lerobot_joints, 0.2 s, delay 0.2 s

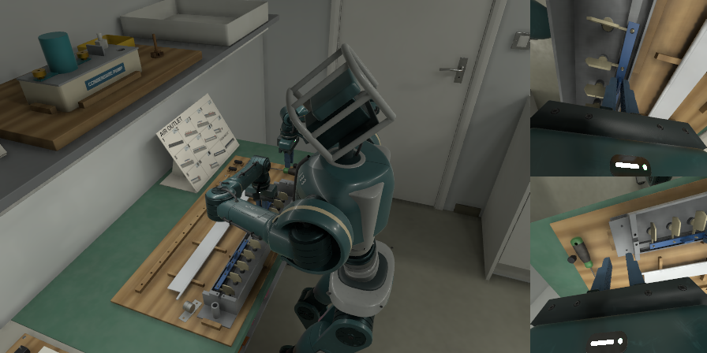R joints 74 93 -78 127 -92 86 -146, 313 -393 969, 0 -1 -100, 1 100 -1, 26. L joints 81 -17 -101 73 84 -79 2, 345 -175 878, -1 0 -100, 100 0 -1, 9. Torso joints 420. Base. Camera -109 844 1828, 32 -75 -58, -93 -37 -3
{"right_j1.pos": 73.7, "right_j2.pos": 93.3, "right_j3.pos": -77.8, "right_j4.pos": 126.5, "right_j5.pos": -92.0, "right_j6.pos": 86.4, "right_j7.pos": -146.1, "right_grip.pos": 23, "left_j1.pos": 80.7, "left_j2.pos": -17.1, "left_j3.pos": -101.3, "left_j4.pos": 73.4, "left_j5.pos": 84.2, "left_j6.pos": -79.5, "left_j7.pos": 1.7, "left_grip.pos": 8, "t1.pos": 419.6, "forward.pos": 0.0, "left.pos": 0.0, "turn_left.pos": 0.0}

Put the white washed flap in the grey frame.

{"right_j1.pos": 73.7, "right_j2.pos": 93.3, "right_j3.pos": -77.8, "right_j4.pos": 126.6, "right_j5.pos": -92.0, "right_j6.pos": 86.4, "right_j7.pos": -146.1, "right_grip.pos": 23, "left_j1.pos": 81.5, "left_j2.pos": -16.9, "left_j3.pos": -100.5, "left_j4.pos": 74.0, "left_j5.pos": 84.7, "left_j6.pos": -80.3, "left_j7.pos": 1.9, "left_grip.pos": 12, "t1.pos": 419.6, "forward.pos": -0.1, "left.pos": 0.0, "turn_left.pos": 0.0}
